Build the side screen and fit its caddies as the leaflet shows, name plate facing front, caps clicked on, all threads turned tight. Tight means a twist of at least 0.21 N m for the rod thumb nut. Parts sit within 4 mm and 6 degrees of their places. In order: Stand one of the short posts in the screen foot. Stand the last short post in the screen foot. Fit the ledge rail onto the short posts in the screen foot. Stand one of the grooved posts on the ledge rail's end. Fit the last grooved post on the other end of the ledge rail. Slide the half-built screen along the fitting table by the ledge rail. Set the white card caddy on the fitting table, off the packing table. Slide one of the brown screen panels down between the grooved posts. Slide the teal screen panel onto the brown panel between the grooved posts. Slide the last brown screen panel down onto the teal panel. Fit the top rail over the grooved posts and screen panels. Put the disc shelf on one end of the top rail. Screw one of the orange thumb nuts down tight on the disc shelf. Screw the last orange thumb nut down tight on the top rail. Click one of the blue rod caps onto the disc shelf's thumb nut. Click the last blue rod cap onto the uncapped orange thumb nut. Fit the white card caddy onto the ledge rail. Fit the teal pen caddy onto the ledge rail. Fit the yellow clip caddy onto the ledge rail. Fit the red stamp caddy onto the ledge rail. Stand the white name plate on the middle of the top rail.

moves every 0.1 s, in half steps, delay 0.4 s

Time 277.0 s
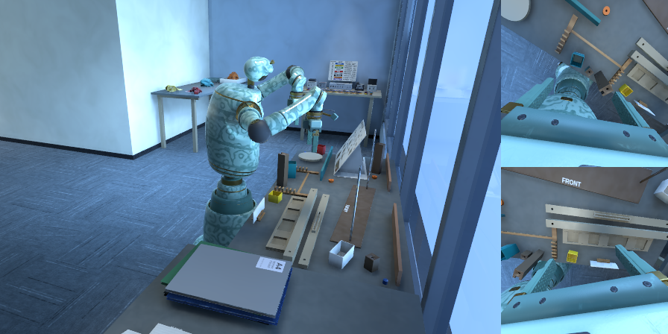C520 R571606605501600500502500400110e512581575 L564600702500600499500499400110e567542774

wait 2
Re496492501 L500502500e500498500
R500502500e492482499 Le500494500
Re487474499 Le500490500
Re487470499 Le500488500
R498500501e487468499 L498500501e500488500
R498500501e487468499 Le500488500
Re488470501 L498500501e500488500
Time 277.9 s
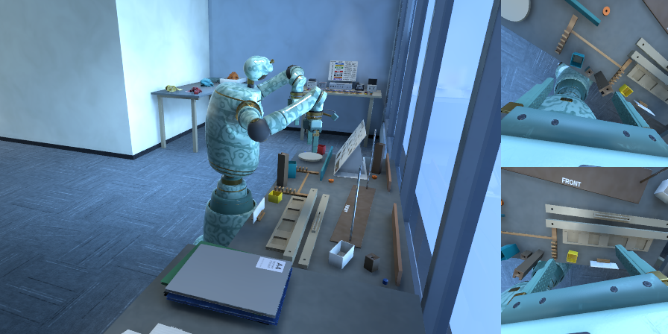C520 R571606605500600500502500400110e511578575 L564600701500600499500499400110e567541774

R498498501e490470500 Le499486498
Re490470500 Le499486498
Re491472501 L497498500e499488498
R500498500e493480500 Le500490500
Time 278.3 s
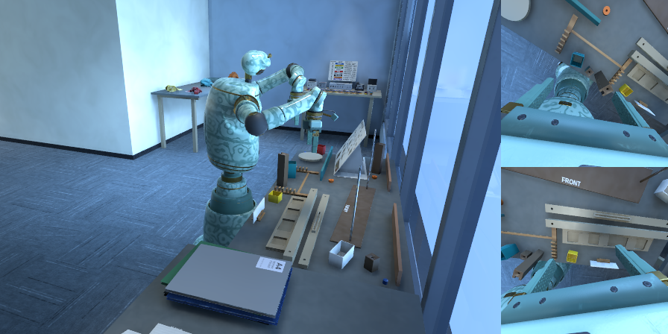C520 R571606605500600500502500400110e508571575 L564600702500600499501499400110e567538774

R499496498 L498498501
hold
R498498501
hold
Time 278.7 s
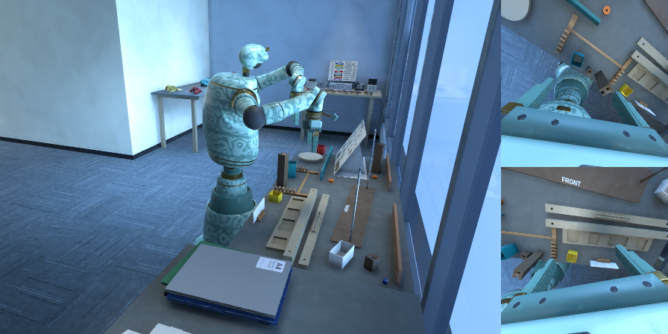C520 R571606605500600500502500400110e507567575 L564600702500600499500499400110e567536773

hold
R500498500
L499498506500502500500
L499498518499506498500
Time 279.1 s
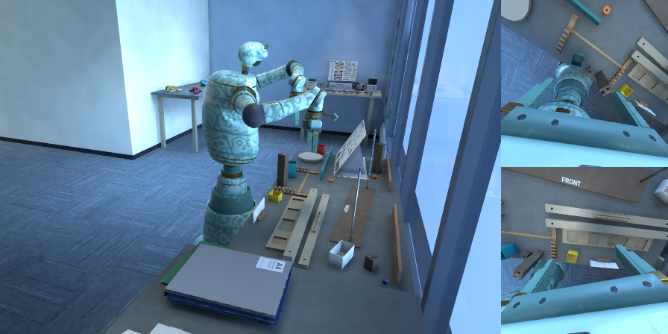C520 R571606605500600500502500400110e506565575 L564600702500600499501499400110e567535773

L497496537499512498500
L495492561498518497500
L494490584498524494500
L494490601498530494500
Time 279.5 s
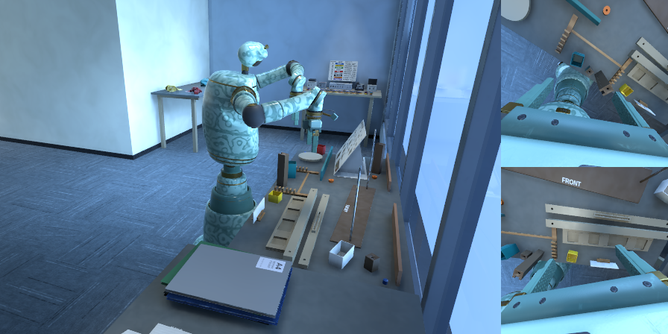C520 R571606605500600500502500400110e507566575 L564600702500600499499499400110e567535775

L494490611499532496500e475524618
L492488615498534494500
L493490616498534494500
L493488616498534494500
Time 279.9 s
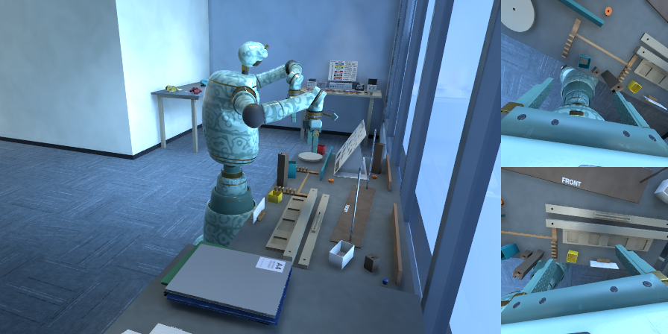C520 R571606605501600500502500400110e507566575 L563598716503600497485498401110e565536793

L492488615499534496500
L491490616499534496500
L492490615499534496500
L492488615499534496500
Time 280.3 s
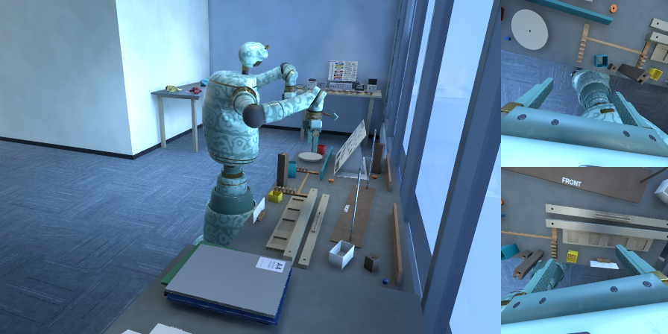C520 R571606605501600500502500400110e507566575 L562596737507600494464497407110e558541813

L491488616501534494500
L491490616500534493500
L492490608498532494500
L494490594499528496500
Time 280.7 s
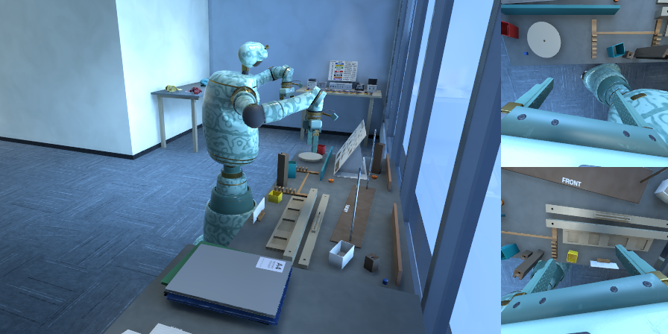C520 R571606605501600500502500400110e507566575 L560594764509599489439497421110e531552841

L496492572500522497500
L497496550502514499500
L498498528500508500500
L499500513
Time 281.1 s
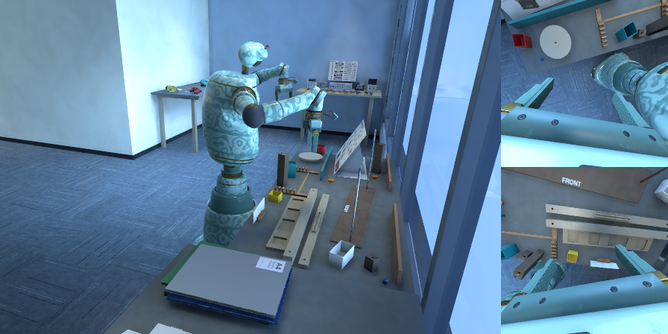C520 R571606605501600500502500400110e507566575 L558592787511598484422499438110e507559850

hold
hold
hold
B500499500
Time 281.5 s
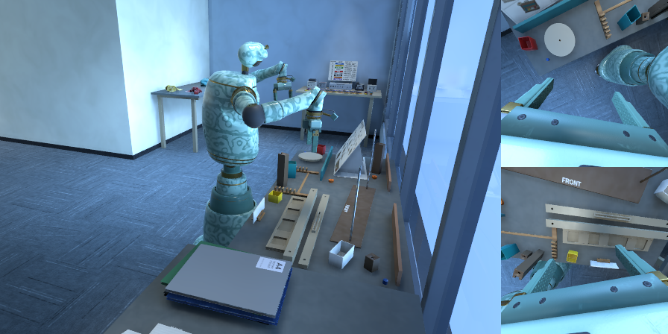C520 R571606605501600500502500400110e507566575 L558591796511598482416500446110e500561851

B499495500
L499498498 B498489501
B497483502
B496477502
B495472502
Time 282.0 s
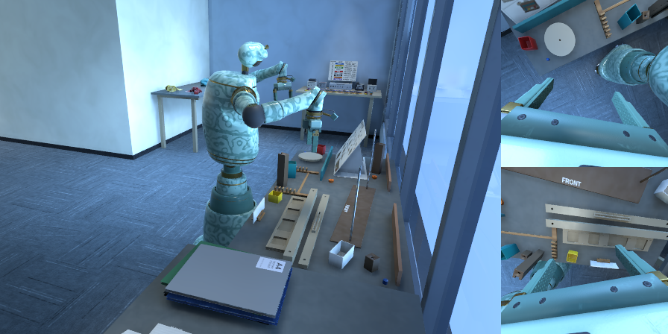C520 R571606605501600500502500400110e507566575 L558591796511598483416500446110e501561851

B495467503
B494462503
B493458504
B492454504
